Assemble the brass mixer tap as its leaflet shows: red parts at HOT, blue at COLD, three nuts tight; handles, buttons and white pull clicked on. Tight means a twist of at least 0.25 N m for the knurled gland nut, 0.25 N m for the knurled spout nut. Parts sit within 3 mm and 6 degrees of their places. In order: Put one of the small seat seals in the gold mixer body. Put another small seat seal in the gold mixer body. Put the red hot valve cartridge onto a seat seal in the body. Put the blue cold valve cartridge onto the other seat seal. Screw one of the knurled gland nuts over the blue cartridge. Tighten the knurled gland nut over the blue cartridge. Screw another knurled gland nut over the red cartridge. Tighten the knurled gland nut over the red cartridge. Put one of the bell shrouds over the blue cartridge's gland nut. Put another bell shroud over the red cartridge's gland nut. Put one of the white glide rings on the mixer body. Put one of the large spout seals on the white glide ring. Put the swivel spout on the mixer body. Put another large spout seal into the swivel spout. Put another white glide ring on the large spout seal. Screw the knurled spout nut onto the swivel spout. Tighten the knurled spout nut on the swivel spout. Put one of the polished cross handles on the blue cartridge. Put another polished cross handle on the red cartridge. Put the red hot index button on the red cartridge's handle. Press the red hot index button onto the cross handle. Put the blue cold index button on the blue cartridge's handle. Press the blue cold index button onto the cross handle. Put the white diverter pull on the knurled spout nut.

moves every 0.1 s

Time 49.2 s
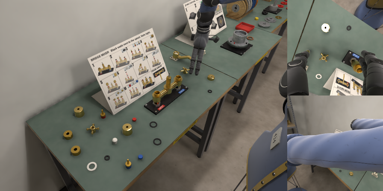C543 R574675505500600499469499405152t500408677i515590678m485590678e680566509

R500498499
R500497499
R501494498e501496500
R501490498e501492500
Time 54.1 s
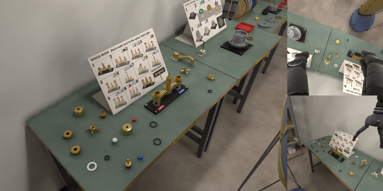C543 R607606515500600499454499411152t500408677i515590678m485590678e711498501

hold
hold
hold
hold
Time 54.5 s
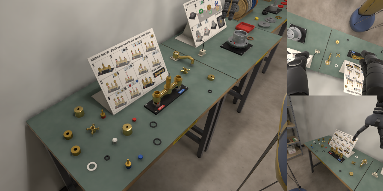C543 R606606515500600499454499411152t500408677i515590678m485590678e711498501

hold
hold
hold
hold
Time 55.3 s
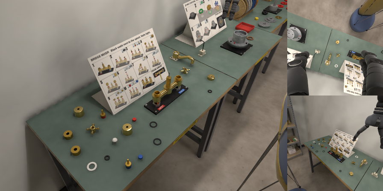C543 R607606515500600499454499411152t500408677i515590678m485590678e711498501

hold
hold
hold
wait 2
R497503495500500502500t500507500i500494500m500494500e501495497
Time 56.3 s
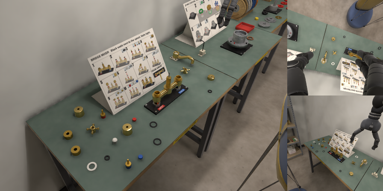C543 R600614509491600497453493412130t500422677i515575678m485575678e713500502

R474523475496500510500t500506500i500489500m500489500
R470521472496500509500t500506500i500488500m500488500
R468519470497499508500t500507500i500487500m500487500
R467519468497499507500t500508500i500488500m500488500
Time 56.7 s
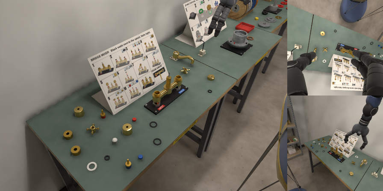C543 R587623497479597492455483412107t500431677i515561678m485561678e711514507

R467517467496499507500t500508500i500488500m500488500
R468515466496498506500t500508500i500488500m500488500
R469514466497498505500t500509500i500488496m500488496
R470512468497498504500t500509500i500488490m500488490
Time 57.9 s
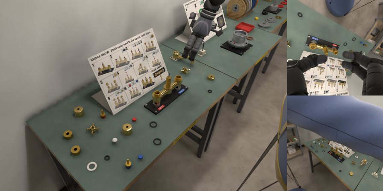C543 R551639459471593480467470411038t500468659i515529660m485529660e673580520

R480507474500497499500t500503503i500493498m500493498e466502505
R479507474500497499500t500499499i500501500m500501500e467501505
R479507474500497498500i500502501m500502501e465499505
R479507473500497498500t500502497e462496504
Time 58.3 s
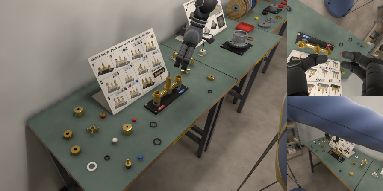C543 R542642448474594478470471409037t500468659i515528660m485528660e655581522

R478508472501497497500t500502499e459496504
R477509472501496497500e453495501
R474510471502496496500e447493500
R472512470502497496500e443490497
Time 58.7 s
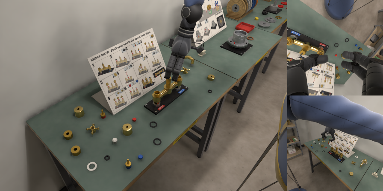C543 R531647436481596479474475407036t500470659i515528660m485528660e632579522

R469513468503497495500e436487494
R467514468504497495500e431481490
R465515468505497495500e429474487
R465515469505497495500e428467482
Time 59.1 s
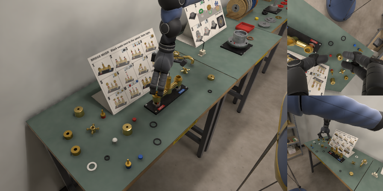C543 R517655423489598485476483404036t500470659i515528660m485528660e600571517

R464514470505498495500e430463478
R463513470504499495500e431461472
R463513469504500496500e433457467
R462513469504500497500e435457461
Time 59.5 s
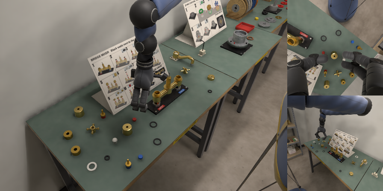C543 R500662410497600492476491403036t500470659i515528660m485528660e568554504

R461511469504500498500e440465458
R461510468504500499500e448485458
R462511466503500499500e455504459
R462509466502500499500e461508460
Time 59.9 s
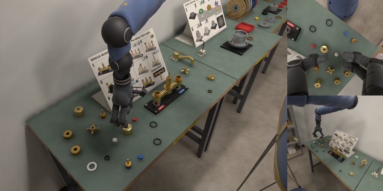C543 R483667396501600497476497403036t500470659i515528660m485528660e543545485

R463508465502500500500e463509459
R464506464e468508461
R470506467501500501500e473509465
R476502473e479505471
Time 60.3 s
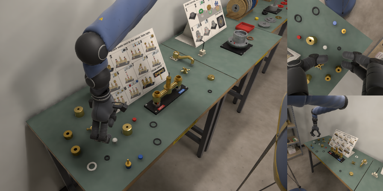C543 R468671382501600499476500403036t500470659i515528660m485528660e529548467

R484502479
R489499487
R495501493
hold
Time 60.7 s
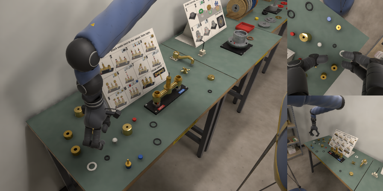C543 R464671378501600499476499403036t500470659i515528660m485528660e525549461

hold
R501498498
hold
hold
R501498498
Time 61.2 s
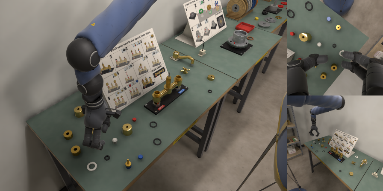C543 R464671378500600499476499403036t500470659i515528660m485528660e525549461

hold
R501498498
hold
hold
R501509499501497500500
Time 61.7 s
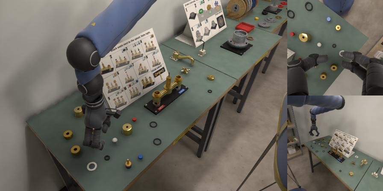C543 R465671377500600499477499403036t500470659i515528660m485528660e525549461

R501520499501492500500
R501531499500482500500
R501539499500475501500
R500541499501473501500e495515489
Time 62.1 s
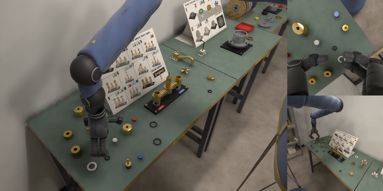C543 R465686378501600500506500400036t500470659i515528660m485528660e523555458

R501539499501475501500e495513489
R501530499500483501500
R501521499500492501500
R501509500
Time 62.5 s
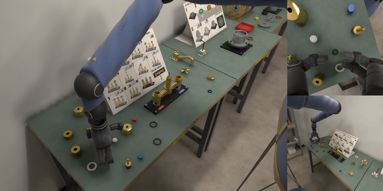C543 R465699378500600500527500404036t500470659i515528660m485528660e522560454

R501502499500499500500
hold
hold
R502510499
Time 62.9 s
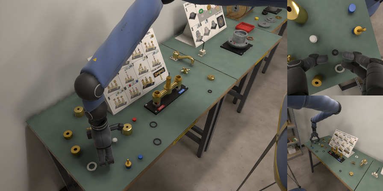C543 R465699378500600500528500404036t500470659i515528660m485528660e522560454

R503520499
R503522499
R501518500
R501511499
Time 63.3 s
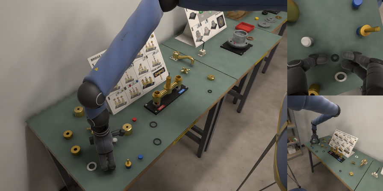C543 R465708378500600500528500404035t500470658i515528659m485528659e522567453

hold
hold
Rt500505501i500496501m500496501
hold
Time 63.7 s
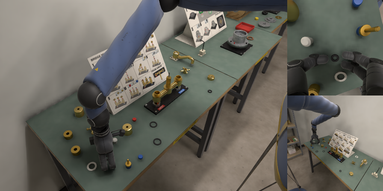C543 R465708378500600500528500404031t500472658i515526660m485526660e522567453

Ri500496501m500496501
Rt500503501i500496501m500495501
Ri500496501
Rt500502500i500495500m500495500
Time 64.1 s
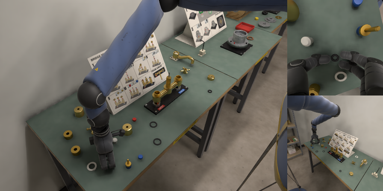C543 R465708378500600500528500404023t500476658i515521660m485521660e522567453

Rt500503500i500495500m500495500
Rt500503500i500495500m500495500
Rt500503501i500496501m500496501
Rt500503501i500496501m500496501
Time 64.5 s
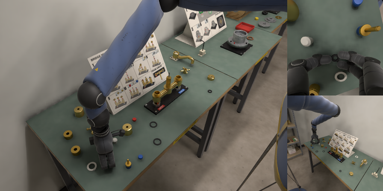C543 R465708378500600500528500404014t500479658i515516659m485516660e522567453

Rt500503501i500496501m500496501
Rt500499500i500499500m500495500
Rt500501499m500499499
Rt500502499i500499499m500499499
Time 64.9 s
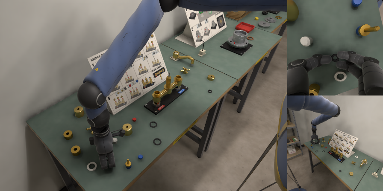C543 R465708377500600500528500404013t500479658i515515659m485514660e522567453

hold
Rt500503500i500498500m500498500
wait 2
R501495500
R501486500e499490501
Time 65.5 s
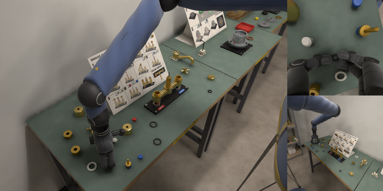C543 R465707378500600500528500404012t500480658i515515660m485515660e522567453

R504474504t500503499i500496499m500496499e502481509
R509466509m500496498e505477515
R516465519
R522467528
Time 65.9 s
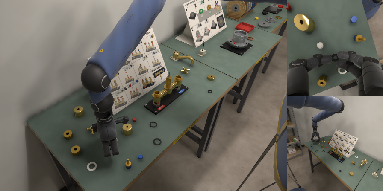C543 R470693385500600500528500404012t500480658i515515661m485514661e525557461

R526473535
R528478538e527481538
R529483539e528483536
R530485539e531487536
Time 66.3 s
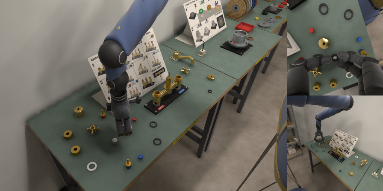C543 R482684402499600500528500404012t500480658i515515661m485514661e537548478

R531487540e533489536
R531490540e535491535
R531492541e538492535
R530491542e540490534
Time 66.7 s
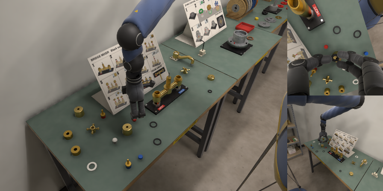C543 R494680418500600500528500404012t500480658i515515661m485514661e553543494

R531494541
R531494541
R531496540e542493527
R531497541
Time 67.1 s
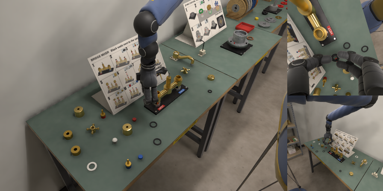C543 R509678439500600500528500404012t500480658i515515661m485514661e571540507

R529500539
R527503535
R520506525
R512509514e514504506
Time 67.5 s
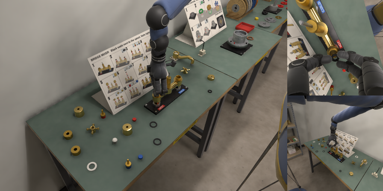C543 R519681453500600499528499404012t500480658i515515661m485514661e588540516

R504506505
hold
hold
R501499499
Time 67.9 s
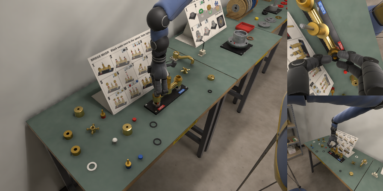C543 R519682454501600500528500404012t500480658i515515661m485514661e589540516

hold
hold
R500500499
R500501498
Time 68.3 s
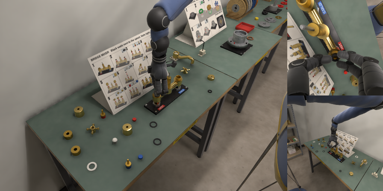C543 R520682454501600500528500404012t500480658i515515661m485514661e589540516

R500503498
R500505499i500496497
hold
hold
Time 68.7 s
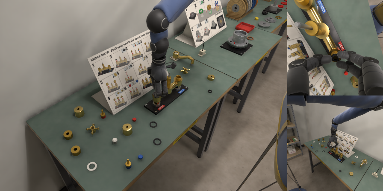C543 R519684455501600500528500404012t500480658i515515660m485514660e588542516

R501499498501500501500
hold
hold
Rt500502500i500497499m500498499
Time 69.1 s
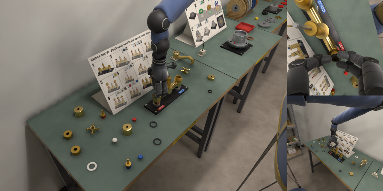C543 R519684454500600501528501404012t500480659i515515660m485514660e589542516

Rt500501500i500499500m500499500
Rt500499500i500501500m500501500
Rt500498500i500502500m500502500
Rt500496500i500504500m500504500
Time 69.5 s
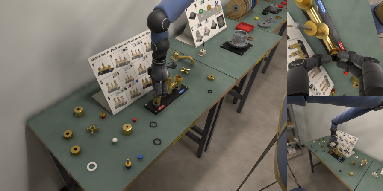C543 R519684454500600501528501404014t500479659i515516660m485515660e589542516

Rt500495500i500505500m500505500
Rt500488500i500514500m500513500
Ri500515500m500514500
Rt500496500i500510500m500513500
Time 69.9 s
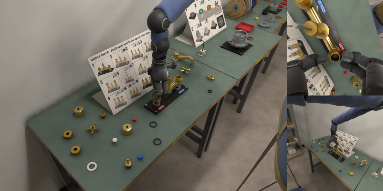C543 R519684454500600501528501404038t500468659i515529660m485528660e589542516

Ri500503500m500504500
Ri500499500
Ri500498500m500498500
R500497499m500498500
R501486498
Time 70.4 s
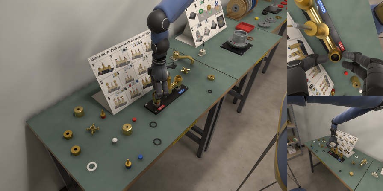C543 R519684454500600501528501404037t500469659i515529660m485529660e589542516

R503474497
R509463493e512479504
R517459489e517476506
R528463485e520481506
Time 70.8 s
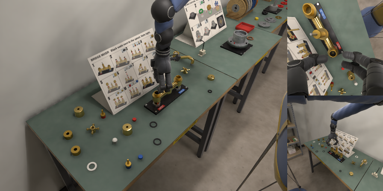C543 R523670452499600501528501404036t500469659i515529660m485528660e594533518

R539473483e525489508
R547485484499500499500e528495508
R551494488
R553502493
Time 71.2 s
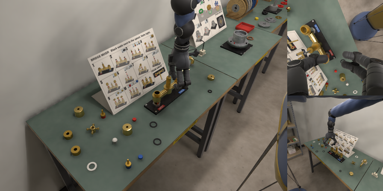C543 R543663447499600500528500404036t500469659i515529660m485528660e606530521

R553509499500500499500
R551514506e547515510
R548517512e552513509
R545520518
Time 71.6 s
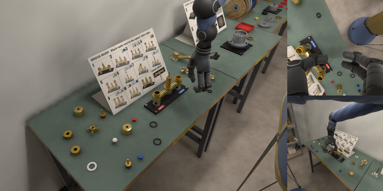C543 R565669450499600500528500404036t500469659i515529660m485528660e625536526

R543522522
R540523527
R536524531
R532525534e561511496
